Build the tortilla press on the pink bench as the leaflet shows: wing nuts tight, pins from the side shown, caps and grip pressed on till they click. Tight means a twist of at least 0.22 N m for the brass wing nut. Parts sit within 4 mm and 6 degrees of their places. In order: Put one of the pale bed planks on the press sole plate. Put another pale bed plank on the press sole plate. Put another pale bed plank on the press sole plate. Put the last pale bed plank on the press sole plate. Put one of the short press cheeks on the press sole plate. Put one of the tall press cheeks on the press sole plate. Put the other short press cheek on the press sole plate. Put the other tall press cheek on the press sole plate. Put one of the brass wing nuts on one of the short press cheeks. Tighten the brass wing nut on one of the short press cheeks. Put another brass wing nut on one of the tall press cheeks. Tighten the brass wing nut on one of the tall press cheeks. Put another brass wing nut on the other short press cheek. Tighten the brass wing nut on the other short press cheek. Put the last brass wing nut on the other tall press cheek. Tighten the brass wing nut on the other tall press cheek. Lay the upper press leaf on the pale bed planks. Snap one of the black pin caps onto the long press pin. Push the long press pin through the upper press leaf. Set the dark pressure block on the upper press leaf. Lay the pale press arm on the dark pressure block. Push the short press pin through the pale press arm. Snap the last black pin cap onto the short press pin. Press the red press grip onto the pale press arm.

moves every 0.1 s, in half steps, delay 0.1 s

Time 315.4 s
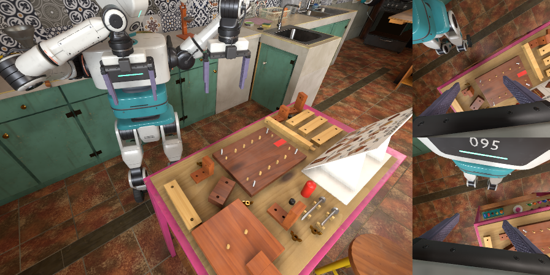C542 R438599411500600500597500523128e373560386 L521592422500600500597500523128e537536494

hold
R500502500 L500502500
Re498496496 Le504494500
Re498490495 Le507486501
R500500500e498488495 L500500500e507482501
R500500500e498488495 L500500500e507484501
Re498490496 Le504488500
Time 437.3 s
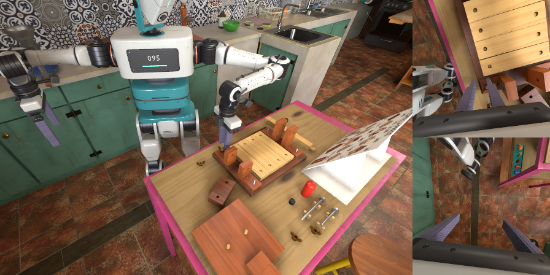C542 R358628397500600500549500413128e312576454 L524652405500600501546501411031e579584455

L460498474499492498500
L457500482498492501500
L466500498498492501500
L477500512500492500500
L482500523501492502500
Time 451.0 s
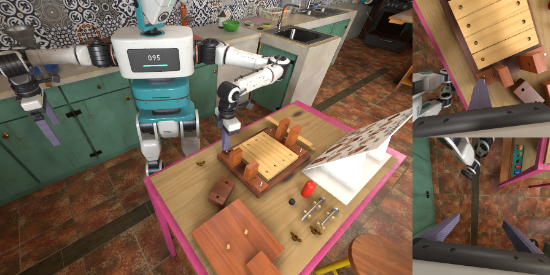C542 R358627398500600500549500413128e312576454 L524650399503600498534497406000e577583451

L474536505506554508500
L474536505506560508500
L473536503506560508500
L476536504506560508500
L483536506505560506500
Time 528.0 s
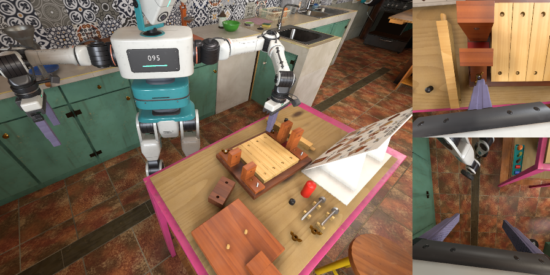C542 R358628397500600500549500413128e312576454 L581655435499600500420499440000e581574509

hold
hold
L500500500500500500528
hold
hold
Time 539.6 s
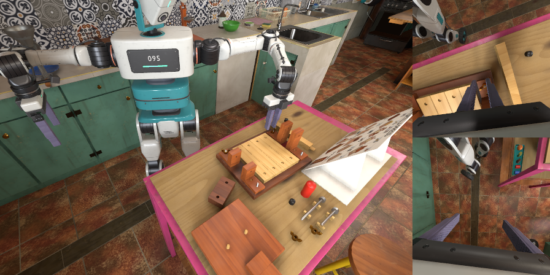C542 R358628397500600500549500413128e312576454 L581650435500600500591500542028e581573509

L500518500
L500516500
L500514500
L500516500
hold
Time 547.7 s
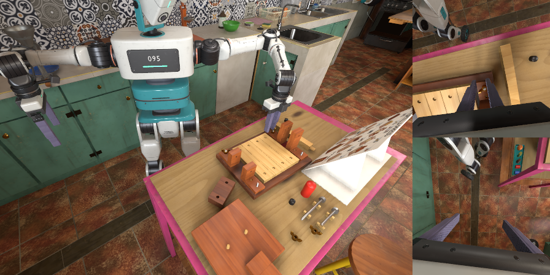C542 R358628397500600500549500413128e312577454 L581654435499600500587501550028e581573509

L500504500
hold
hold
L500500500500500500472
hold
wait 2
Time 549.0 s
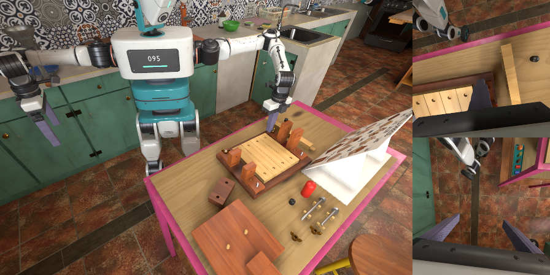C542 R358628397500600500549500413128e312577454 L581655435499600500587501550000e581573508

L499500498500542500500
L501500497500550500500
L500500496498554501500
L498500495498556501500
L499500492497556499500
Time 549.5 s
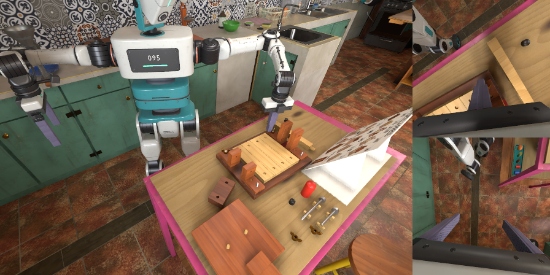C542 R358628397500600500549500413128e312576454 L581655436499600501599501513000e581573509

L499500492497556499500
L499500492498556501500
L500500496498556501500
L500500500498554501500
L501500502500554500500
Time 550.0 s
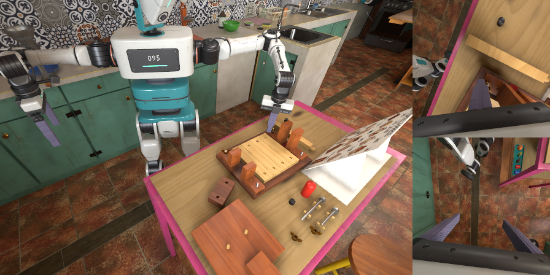C542 R358628397500600500549500413128e312576454 L581655434500600500592501461000e582573508

L500500500500554500500e500506504
L500500500500554500500
L500500500500554500500
L500500500500556500500
L500500500500554500500
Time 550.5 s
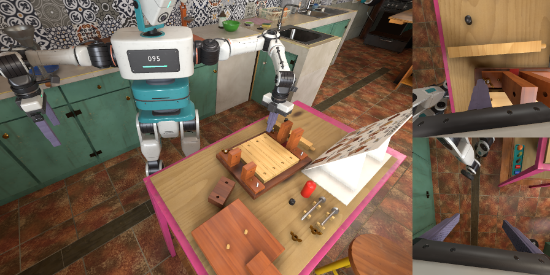C542 R358628397500600500549500413128e312577454 L581655435499600500560501420000e582574508

L500500500500554500500
L499500498498554501500
L498500496498554501500
L498500495498556501500
L498500495498556501500
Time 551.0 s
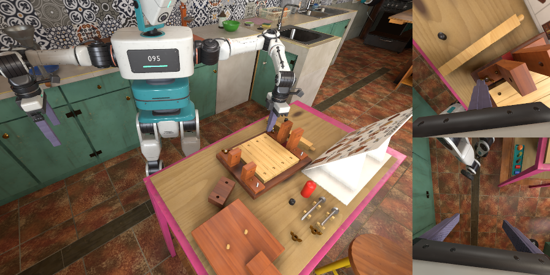C542 R358628397500600500549500413128e312577454 L582655436499600501513501401000e581573509

L497500493498556501500e501506502
L498500490496556500500e500508504
L499500492497554499500
L500500500500554500500
L502500499500554500500
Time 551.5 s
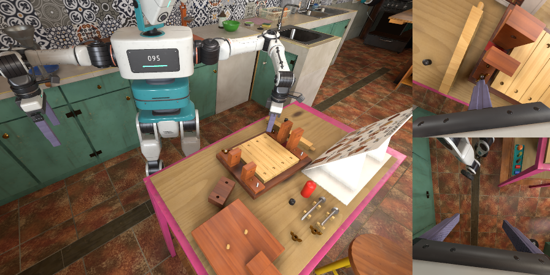C542 R358628397500600500549500413128e312576454 L581655435500600500461500408000e581574508

L502500499498554501500
L502500499498554501500
L502500499500554500500
L501500497500554500500
L501500497500552500500
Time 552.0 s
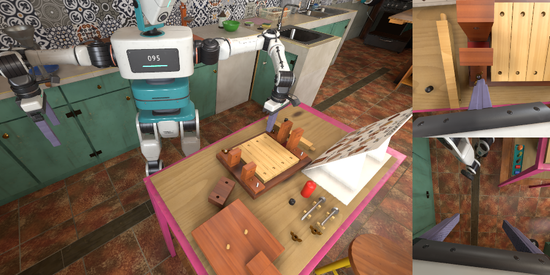C542 R358628397500600500549500413128e312576454 L581655435499600500417500444000e581573508

L500500500500532500500
hold
hold
L499500498500500500528
hold
hold
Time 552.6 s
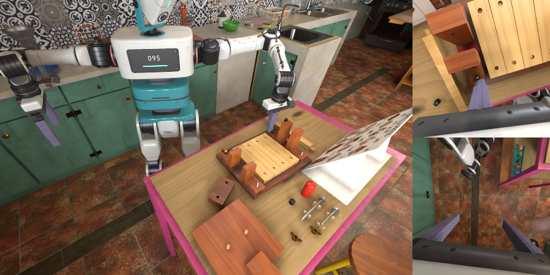C542 R358628397500600500549500413128e312576454 L581655435500600501408500461000e582573508

hold
hold
hold
L505498498
L505490498
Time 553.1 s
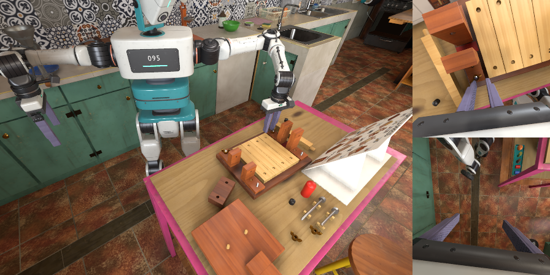C542 R358628397500600500549500413128e312576454 L581655435499600501408500462028e582573508

L505480498
L505474498497498499500
L503474497497490499500
L499484498500456500500e500506504
L499496503502418499500e500508504
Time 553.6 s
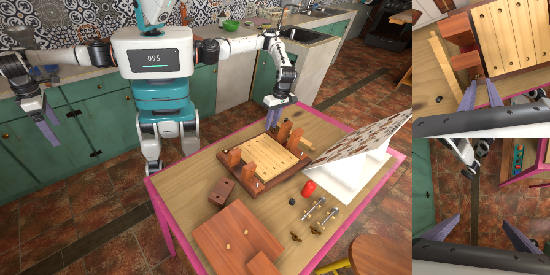C542 R358628397500600500549500413128e312576454 L581649434499600500411499455028e581573509

L501500502502400499500
L500500500500398500500
L500500500500396500500
L500500500500396500500
L500500500500398500500
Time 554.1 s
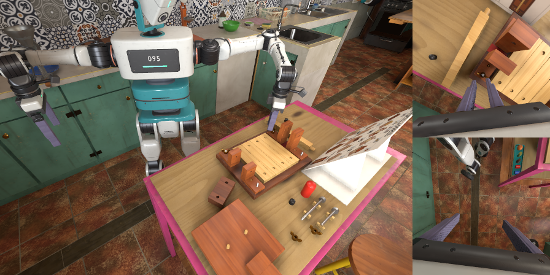C542 R358628397500600500549500413128e312577454 L581649435500600500484500401028e581573509

L500500500500398500500e501506497
L500500500502398499500
L500500500501398502500
L500502500501396502500
L500500500500396500500
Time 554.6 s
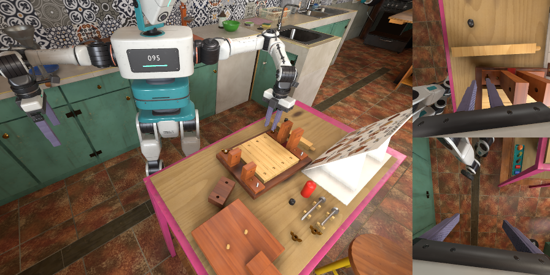C542 R358628397500600500549500413128e312576454 L581649435499600500573501432028e581573509

L500500500502398499500
L500500500502398499500e501504502
L500500500500398500500
L500500500500404500500
L500504500500440500500
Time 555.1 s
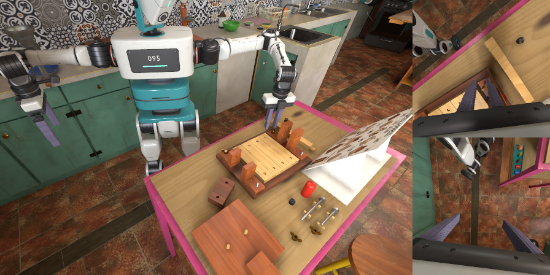C542 R358628397500600500549500413128e312576454 L581649435500600500598500522028e581573509

L500510500
L500516500501498502500
L500520500
L498518501500500500500
L500514500
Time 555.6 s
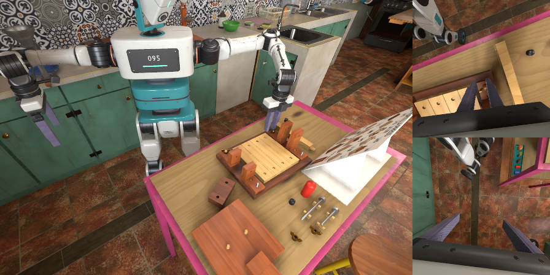C542 R358628397500600500549500413128e312576454 L581653435499600500592500539028e581573508

L500516500
L500516500501502502472
hold
hold
hold
L487516495
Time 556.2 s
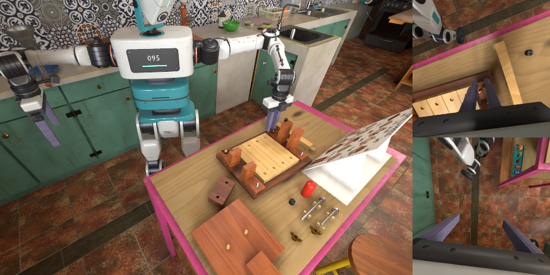C542 R358628397500600500549500413128e312576454 L583653436501600500592499540001e581572509

hold
hold
hold
hold
hold
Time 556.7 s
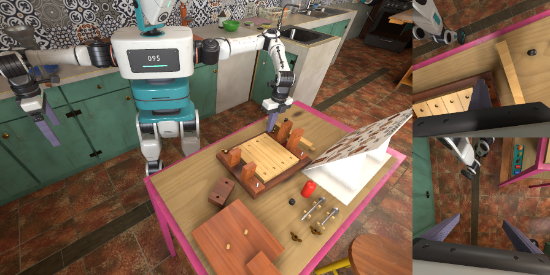C542 R358628397500600500549500413128e312576454 L581655435499600500592500539000e581573508

L499500498
L499500498500502500500
L499500498500514500500
L499500498500528500500
L499500498498540501500
L500500496498550501500
L499500494498556501500e501506502
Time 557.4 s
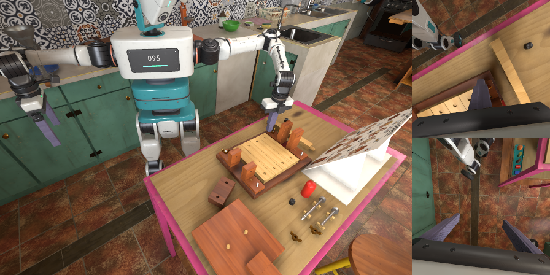C542 R358628397500600500549500413128e312576454 L581655435499600501598500521000e581572508

L497500493498558501500
L499500492497556499500
L500500496497556499500
L500500500500556500500
L501498502500554500500
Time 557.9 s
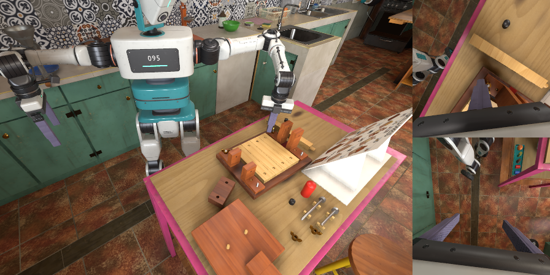C542 R358628397500600500549500413128e312576454 L581655434500600500595500469000e582573508

L500500500500554500500
L500500500498554501500
L500500500498554501500
L501500502500554500500e500504500
L500500500500556500500
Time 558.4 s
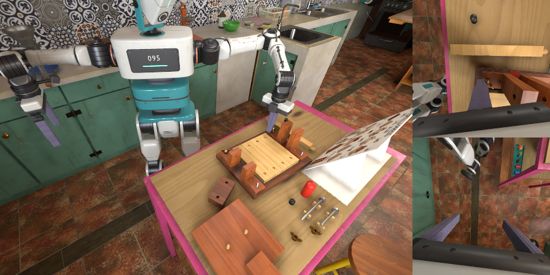C542 R358628397500600500549500413128e312576454 L581655435499600500567500426000e581572508

L500500500500556500500
L500500500499554498500
L500500500499554498500
L498500496500554500500
L498500495499554503500
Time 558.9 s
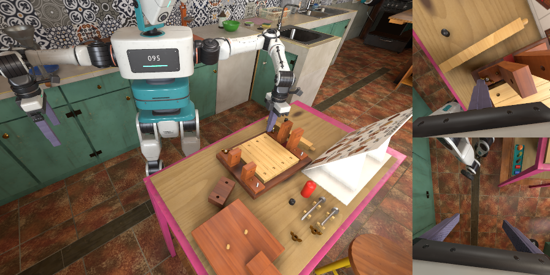C542 R358628397500600500549500413128e312576454 L581655435500600500521500402000e581572509

L497500493498556501500e501508502
L497500493498556501500
L498500490496554502500
L500502496498554501500
L500500500500554500500
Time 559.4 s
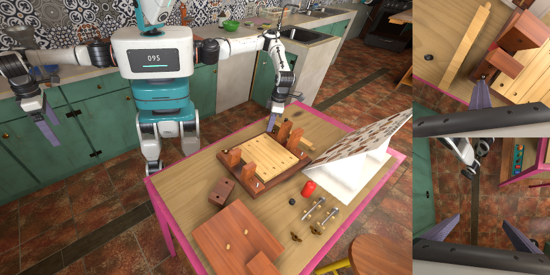C542 R358628397500600500549500413128e312576454 L581655435499600500469500405000e582573508

L500500500500554500500
L502500499498556501500
L502500499498556501500
L502500499499554498500
L502500499499550498500
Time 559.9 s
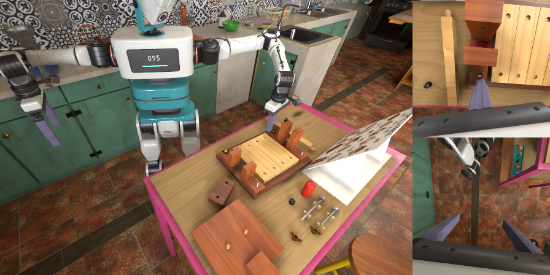C542 R358628397500600500549500413128e312576454 L581655435499600500425499434000e581573508

L501500497500530500500
L500500500500510500500
L500500500
hold
L500500500500500500528
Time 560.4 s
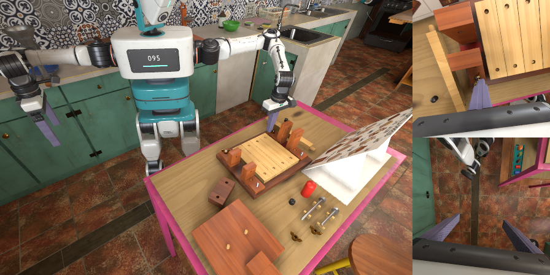C542 R358628397500600500549500413128e312576454 L581655435500600500411500454000e581572508

hold
hold
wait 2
L506500499500498500500
hold
L503490501
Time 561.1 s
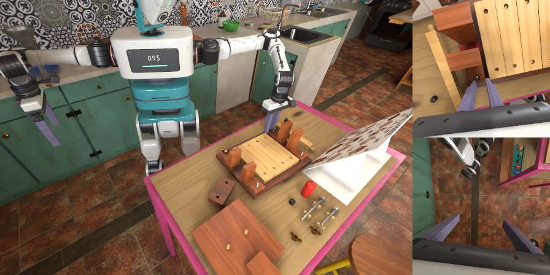C542 R358628397500600500549500413128e312576454 L581655435499600500412499453027e582573508

L503482501
L500476500e499508507
L500476500500494500500e499508507
L500486500500458500500
L500496500500418500500
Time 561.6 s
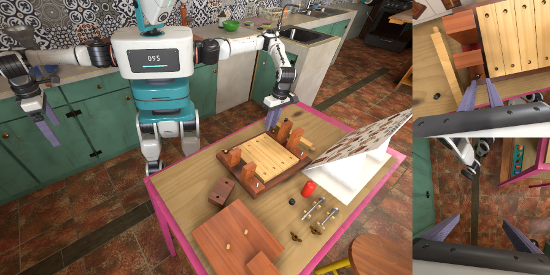C542 R358628397500600500549500413128e312576454 L581650435500600500413500451028e581573509

L500500500500400500500
L500500500500396500500
L500500500501396502500
L500500500503398501500e502506499
L500500500502398499500
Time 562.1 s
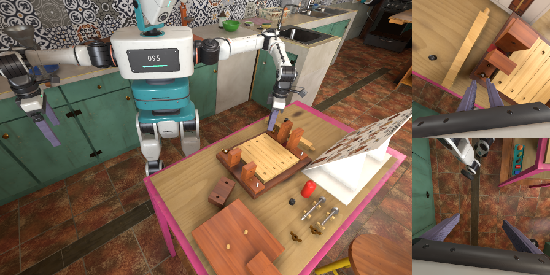C542 R358628397500600500549500413128e312576454 L581649435499600500483500401028e581572509

L499500498500398500500
L500500500500398500500
L500500500502396499500
L500502500502396499500
L500500500500398500500e500504500
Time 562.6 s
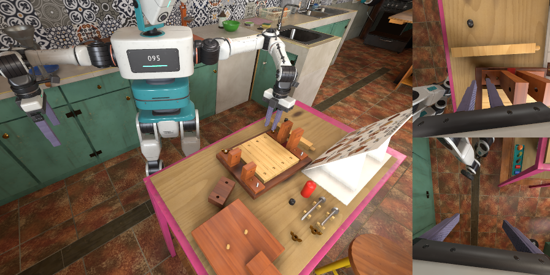C542 R358628397500600500549500413128e312576454 L581649435500600500573500431028e581572509

L500500500500398500500
L500500500500398500500
L500500500500398500500
L500500500500404500500
L500504500501440502500
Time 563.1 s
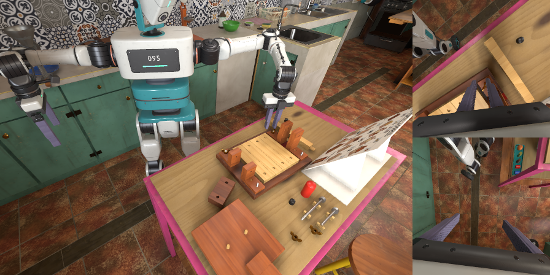C542 R358628397500600500549500413128e312576454 L581649435500600500598500522028e581572509

L500510500
L500516500500498500500
L498524501e501508502
L498528501
L498534501
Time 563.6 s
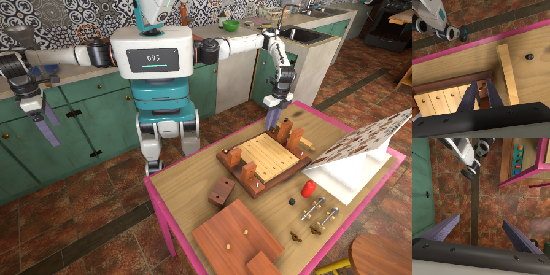C542 R358628397500600500549500413128e312576454 L581650435501600499588499547028e581572509

hold
L502520499
L498500501
hold
hold
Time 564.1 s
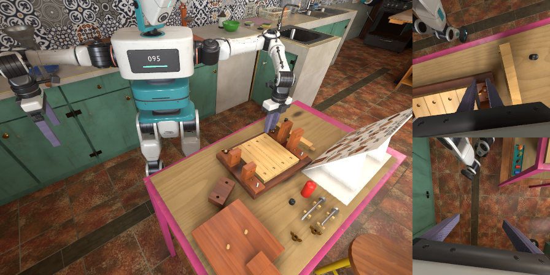C542 R358628397500600500549500413128e312577454 L581655435500600500588500547028e581573508

L502500499500500500472
L500500500
hold
hold
hold
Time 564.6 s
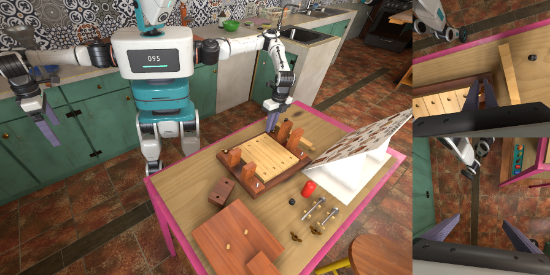C542 R358628397500600500549500413128e312577454 L581655435500600500588500547002e581573509

hold
hold
hold
L500500500500514500500
L500500500500528500500
L499500498500540500500
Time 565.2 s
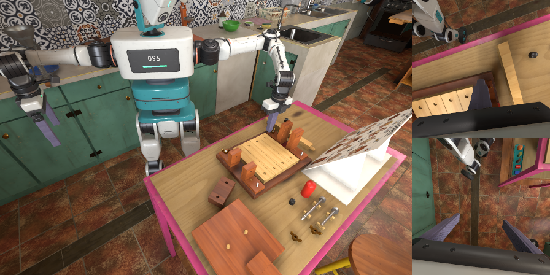C542 R358628397500600500549500413128e312577454 L581655435500600500592500540000e581573508

L499500498498550501500
L500500496498556501500
L499500494498556501500
L499500494498556501500
L499498492497556499500
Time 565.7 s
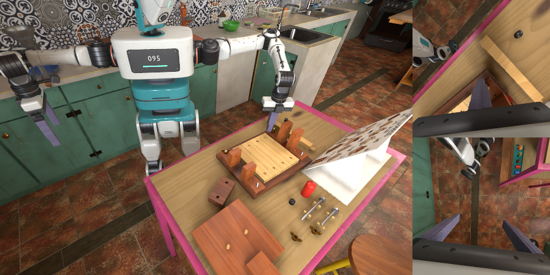C542 R358628397500600500549500413128e312577454 L581655436499600501600501494000e581572509

L499498494497556499500
L499500498500556500500
L501502502500554500500e501506497
L501500502500554500500
L500500500500554500500
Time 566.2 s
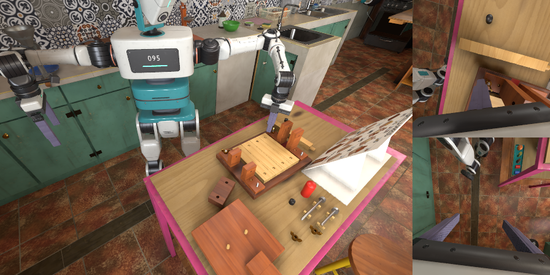C542 R358628397500600500549500413128e312576454 L581655435499600500583501444000e582573508

L500500500500554500500
L500500500500554500500
L500500500500554500500
L500500500498554501500
L500500500498554501500
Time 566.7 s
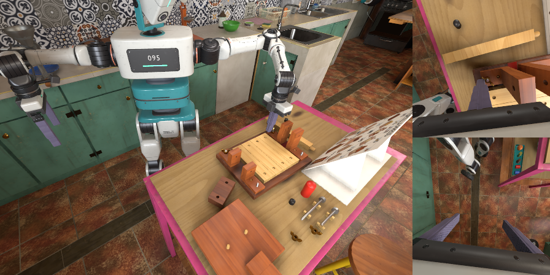C542 R358628397500600500549500413128e312576454 L581655435499600500539501408000e581572508

L500500500500554500500e500504500
L498500496500556500500
L498500495498556501500
L497500493498554501500
L499500492497554499500
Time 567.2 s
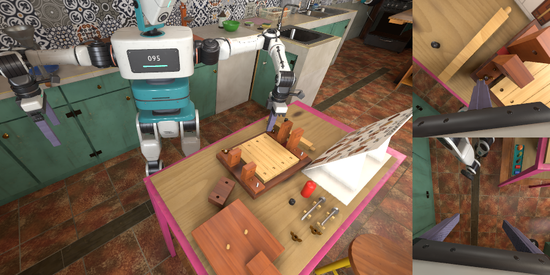C542 R358628397500600500549500413128e312576454 L581655436499600501493501400000e581572509

L499500492497556499500
L499500498498556501500
L502500499498554501500e500508500
L503500501500554500500
L503500497500554500500
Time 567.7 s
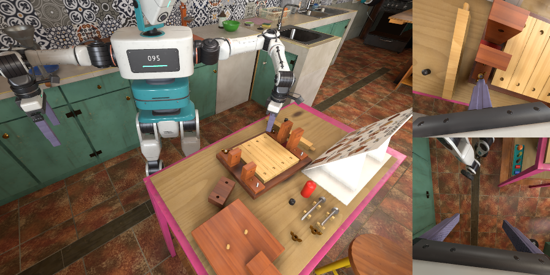C542 R358628397500600500549500413128e312576454 L581655435499600500444500417000e581573508

L501500497500554500500
L502500499500552500500
L500500500498532501500
hold
L500500500
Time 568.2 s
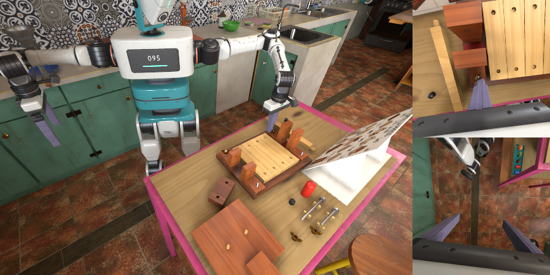C542 R358628397500600500549500413128e312576454 L581655435499600500416499446000e581573508

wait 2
L500490500
L500480500
L500474500
L500474500502494499532
L505484496502458499500
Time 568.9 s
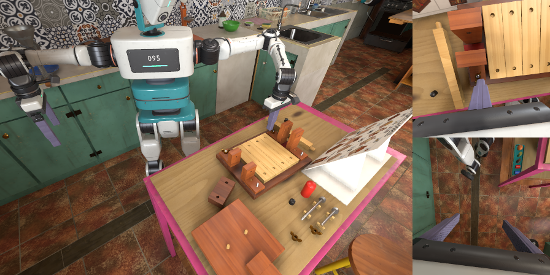C542 R358628397500600500549500413128e312576454 L581650435499600500416499445000e581573509

L508496494500422500500
L510500493500406500500
L509500491500402500500e503508492
L509500491500402500500
L509500491500402500500
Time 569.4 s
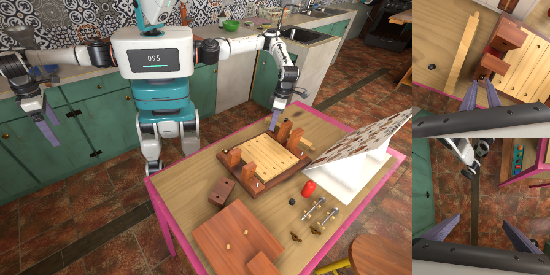C542 R358628397500600500549500413128e312576454 L583649433499600500469500405032e582573508

L510500493502402499500
L508500494502402499500
L505500496500402500500
L502500499500402500500
L500500500500402500500e501506497
